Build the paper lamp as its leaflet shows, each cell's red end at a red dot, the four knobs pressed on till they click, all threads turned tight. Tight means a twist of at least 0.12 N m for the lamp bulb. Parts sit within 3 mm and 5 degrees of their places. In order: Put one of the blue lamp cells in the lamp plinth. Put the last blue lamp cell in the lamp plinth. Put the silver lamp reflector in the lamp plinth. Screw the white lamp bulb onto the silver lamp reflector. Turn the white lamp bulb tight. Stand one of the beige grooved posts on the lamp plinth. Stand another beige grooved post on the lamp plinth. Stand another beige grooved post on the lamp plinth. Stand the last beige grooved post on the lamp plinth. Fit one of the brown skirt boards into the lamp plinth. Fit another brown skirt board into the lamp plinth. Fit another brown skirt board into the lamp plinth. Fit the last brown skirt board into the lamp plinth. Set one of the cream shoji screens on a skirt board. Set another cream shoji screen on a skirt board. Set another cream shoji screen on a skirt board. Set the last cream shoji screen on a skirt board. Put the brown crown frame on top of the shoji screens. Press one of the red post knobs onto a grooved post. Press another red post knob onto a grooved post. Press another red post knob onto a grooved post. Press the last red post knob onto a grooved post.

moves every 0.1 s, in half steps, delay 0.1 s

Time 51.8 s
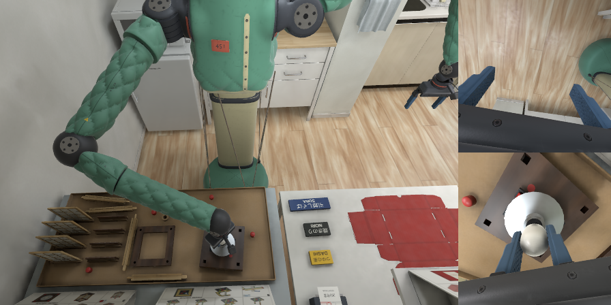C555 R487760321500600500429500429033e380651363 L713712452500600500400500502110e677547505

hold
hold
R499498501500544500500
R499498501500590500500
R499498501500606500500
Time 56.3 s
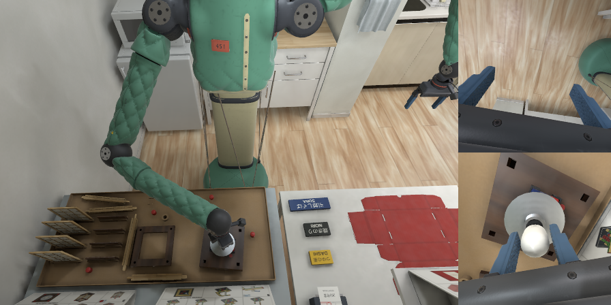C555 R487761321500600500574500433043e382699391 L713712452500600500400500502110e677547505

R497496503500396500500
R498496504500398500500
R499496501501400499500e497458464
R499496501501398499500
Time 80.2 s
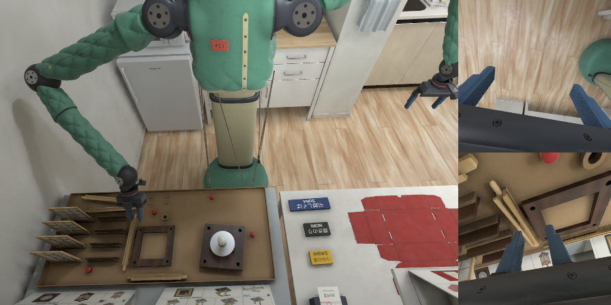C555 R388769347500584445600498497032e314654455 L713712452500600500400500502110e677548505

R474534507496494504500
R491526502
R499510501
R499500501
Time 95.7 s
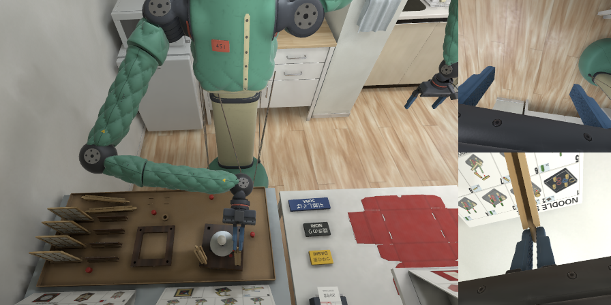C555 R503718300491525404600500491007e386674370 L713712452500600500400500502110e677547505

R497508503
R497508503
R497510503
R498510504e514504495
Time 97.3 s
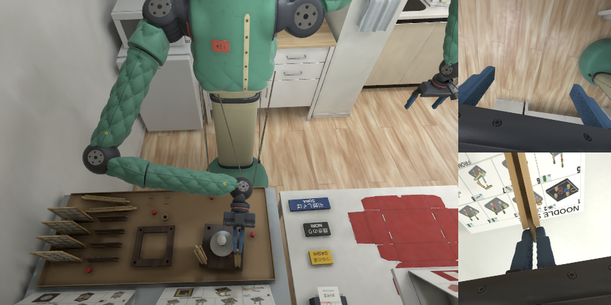C555 R503723300492525404600500491007e386677371 L713712452500600500400500502110e676547505

R498496504500500500514
hold
R499498501
hold
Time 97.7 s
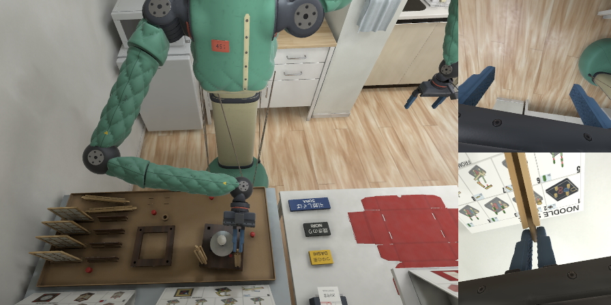C555 R503724301492525404600500491021e386677371 L713712452500600500400500502110e676547505

R497498503497502500500
R499494517
R500488538500500500519
R495486551501500499500e496504504
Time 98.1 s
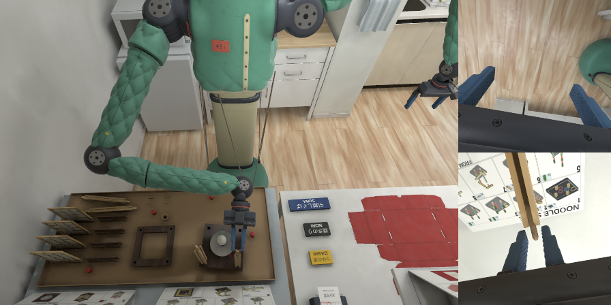C555 R503723304491525403600500491040e386678372 L713712452500600500400500502110e676547505

R485490552504502496500e493504507
R460502551507508490500e475510520
R428516552513512485500e449516539
R404528553518516481500e430516554
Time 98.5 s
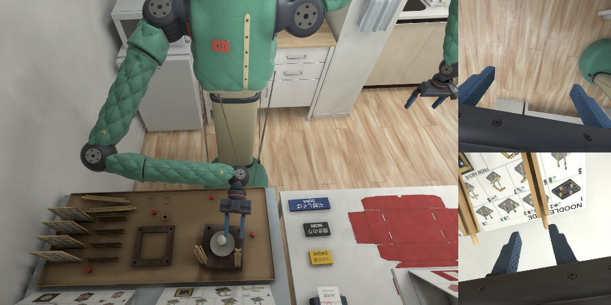C555 R495724315488532406599494485040e378680378 L714712452500600500400500502110e676547505

R393532549521520478500e424512559
R386534548521524478500e422508563
R386536548521524478500e425504566
R388534546521526478500e425498569
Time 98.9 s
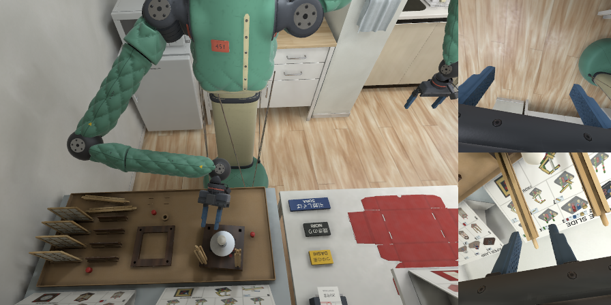C555 R468732327479550416592480465040e360681393 L713711452500600500400500502110e677547505

R388534546519526480500e426492571
R388534546521526481500e431486569
R386536548519528482500e431482569
R386534548519530482500e435478568
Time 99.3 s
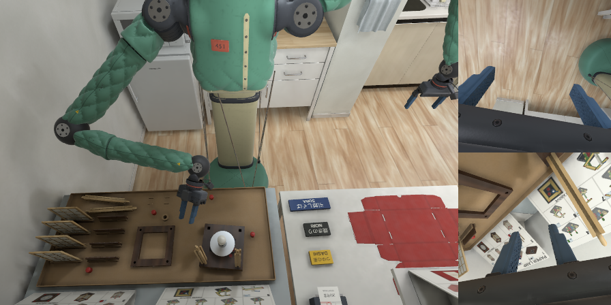C555 R448739336473563428581474447040e344678409 L713712452500600500400500502110e677548505

R385534549519530482500e438472568
R388532546518530484500e442468567
R389534548516530485500e448466564
R389534548516532488500e451464562
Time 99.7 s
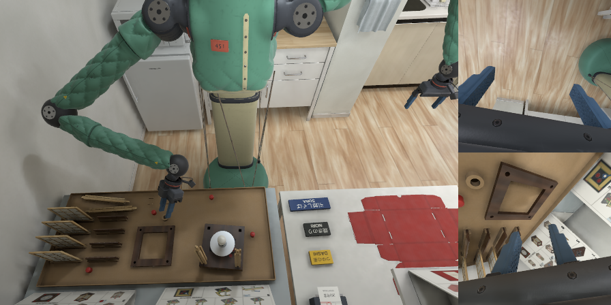C555 R420748348466577446560474425040e330671425 L713712452500600500400500502110e677548505

R385534549516534488500e454460562
R390532549516532488500e458458558
R386532550517534489500e461456555
R386532550516534491500e467458552
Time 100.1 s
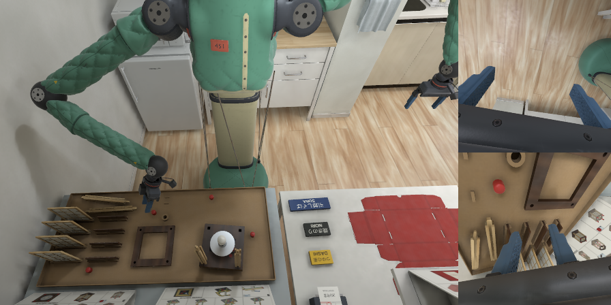C555 R399755357462585462541479411040e320661439 L713712452500600500400500502110e677548505

R386532550516534494500e470458550
R388530549514536495500e474462546
R388530549514536495500e477462540
R392532548516534496500e482466533
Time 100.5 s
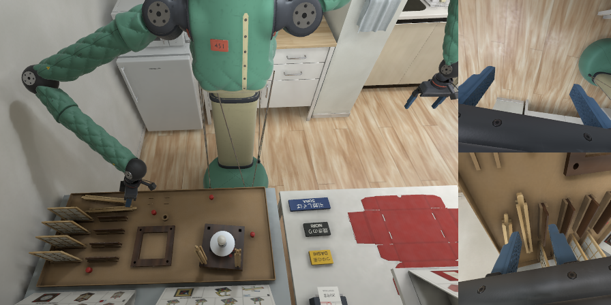C555 R375762368459589483515488402040e314652450 L713712452500600500400500502110e677548505

R390534549516534499500
R399540547513532499500
R421542538510526499500
R445540526508518500500
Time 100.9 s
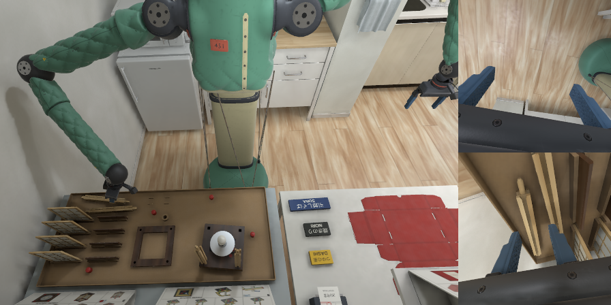C555 R354771378458591501491498400040e312647456 L713712452500600500400500502110e677548505

R475536512
R494524503500502500500
hold
R500500503
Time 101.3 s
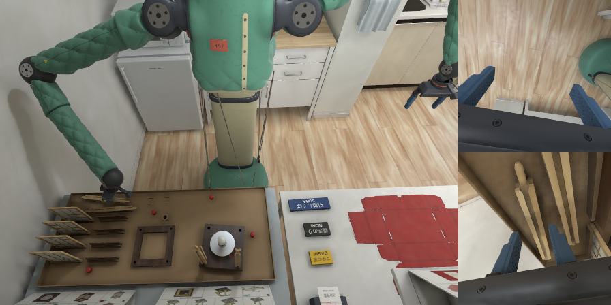C555 R351776379458591504488499401040e313650455 L713712452500600500400500502110e677548505

hold
hold
R497504500
R499514499
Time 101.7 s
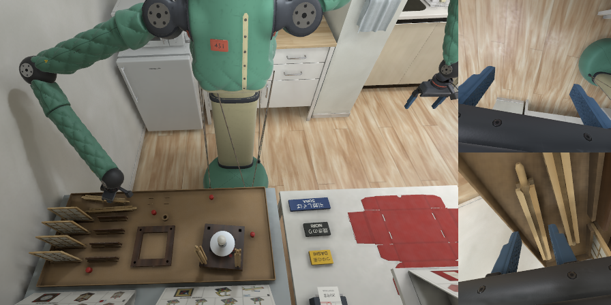C555 R351777379458591504488499401040e313650455 L713712452500600500400500502110e677548505

R499524499
R499530499
R500528500
R500524503
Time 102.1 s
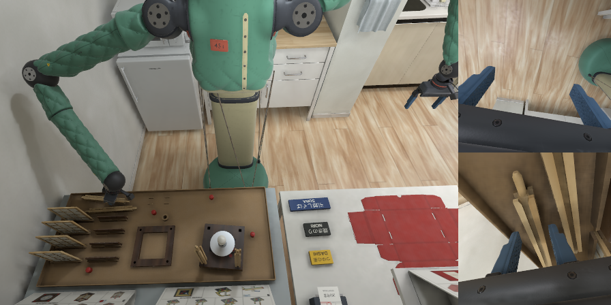C555 R351783378458591504488499401040e314654454 L713712452500600500400500502110e677548505

R497516503
hold
R500500503
R500498503501500499460
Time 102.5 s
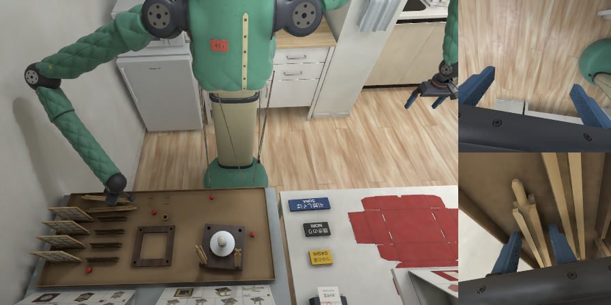C555 R351785379458591504488499401040e315655453 L713712452500600500400500502110e677548505

hold
R500498500500500500500
R499500501
Re500498492
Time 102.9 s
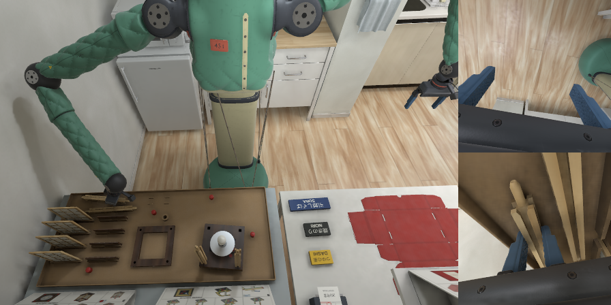C555 R351785379458591505488500401021e315655453 L713712452500600500400500502110e677548505

hold
hold
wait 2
R499496501
R499478501
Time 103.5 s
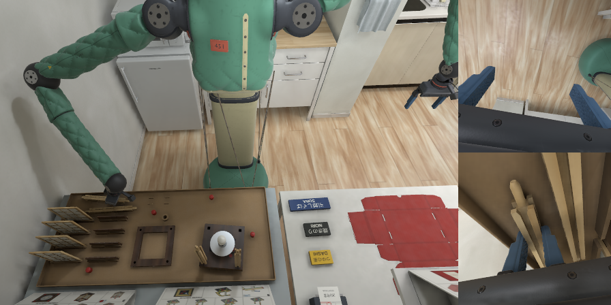C555 R351785379458591505488500401021e315654452 L713712452500600500400500502110e677548505

R500454503
R500436503
R508428500500500497500
R531424493499500487500
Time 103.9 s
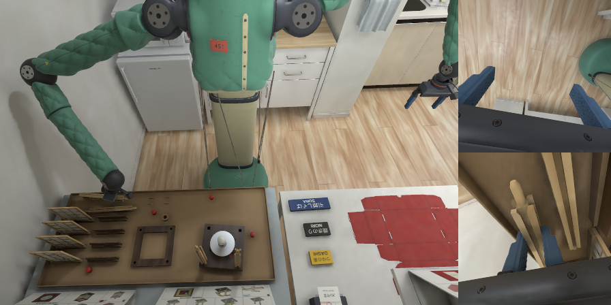C555 R352773379459591505488500401021e312648456 L713712452500600500400500502110e677548505

R557426483499500479500
R577438478498500472500
R593452471497500464500
R597464470497500462500e504498483
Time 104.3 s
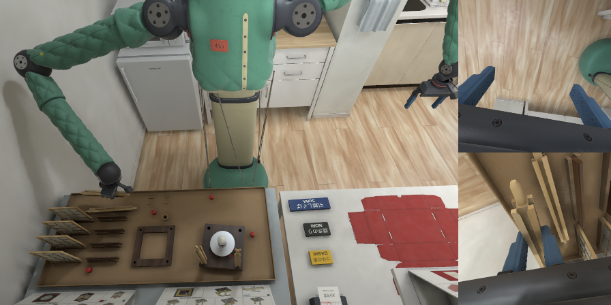C555 R366760374475597503488500401021e311643457 L713712452500600500400500502110e677548505

R597470470496500463500
R600472470496500463500
R597474473497498462500
R597472473497498462500
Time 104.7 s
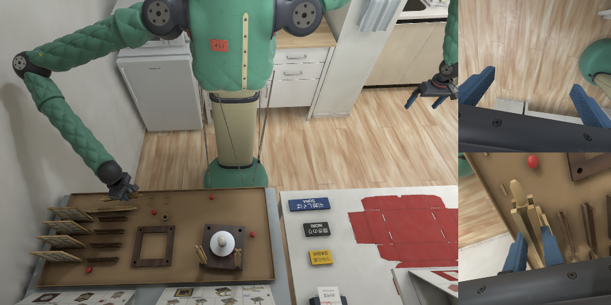C555 R387754367502600501489501401021e312645453 L713712452500600500400500502110e677548505

R599472472496500463500
R600472470496500463500
R599472472496500460500e514524471
R599470469496500460500e515526470
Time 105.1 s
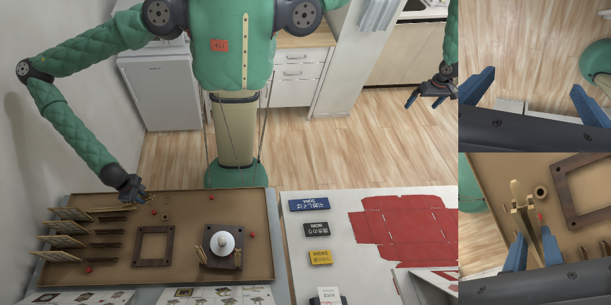C555 R409748361529596498490501401021e314650448 L713712452500600500400500502110e677548505

R595468470496500463500e517532471
R599468472496500463500e521540470
R595470473496500463500e522542471
R596468471495500462500e525542469
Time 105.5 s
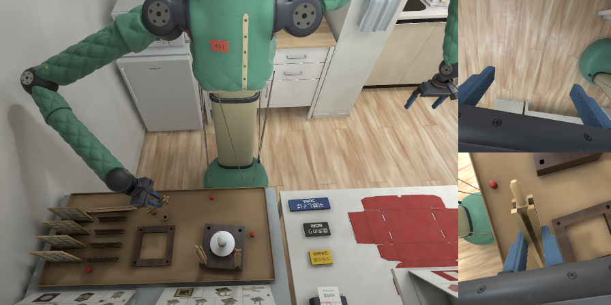C555 R430741354554584496490501401021e318657442 L713712452500600500400500502110e677548505

R593466471496500463500
R596466471496500463500
R595468473496500463500
R595470473495500462500
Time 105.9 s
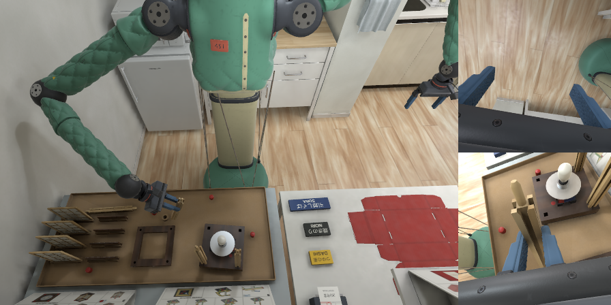C555 R451734347575566493491501400021e324668436 L713712452500600500400500502110e677548505

R589474473496500463500
R575486478497500470500
R559498484497500476500
R531514493498500486500
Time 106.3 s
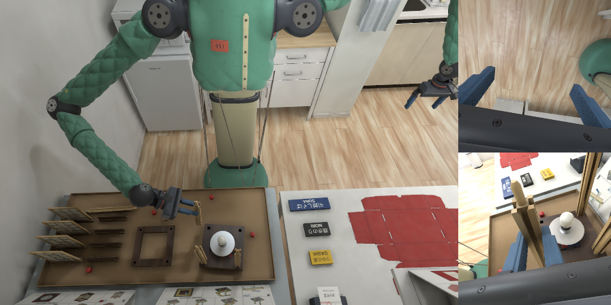C555 R470730341588546492491500400021e334682432 L713712452500600500400500502110e677548505

R507522499
R499516501
hold
hold
